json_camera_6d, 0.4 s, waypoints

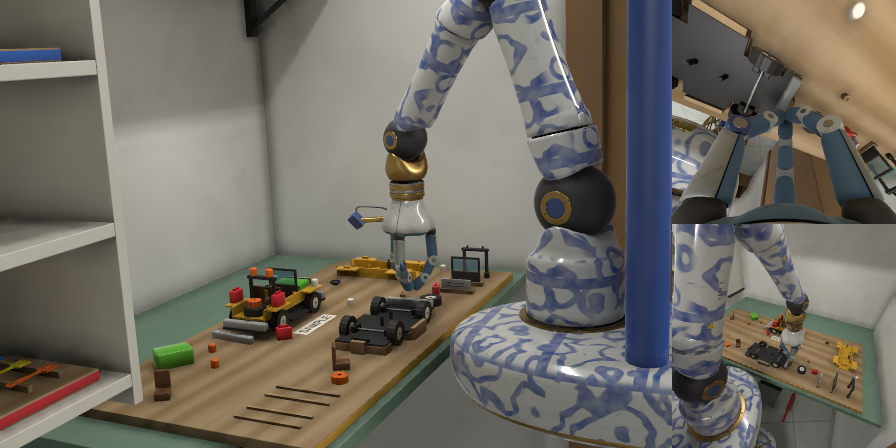R 129 102 1488, 5 98 19, 48 -19 85, 2, tips 0 -7 146, 8 6 147, -8 7 147. Base. Camera 471, -6 -98 -20
{"arm": {"position": [0.129, 0.102, 1.488], "rotation": [-0.874, -0.050, 0.483, 0.483, -0.192, 0.855], "gripper": 0.002, "thumb": [0.000, -0.007, 0.146], "index": [0.008, 0.006, 0.147], "middle": [-0.008, 0.007, 0.147]}, "base": [0.000, 0.000, 0.000]}

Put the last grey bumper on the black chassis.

{"arm": {"position": [0.129, 0.095, 1.487], "rotation": [-0.874, -0.054, 0.483, 0.484, -0.194, 0.853], "gripper": 0.012, "thumb": [0.000, -0.016, 0.147], "index": [0.014, 0.009, 0.147], "middle": [-0.015, 0.009, 0.147]}, "base": [0.000, 0.000, 0.000]}
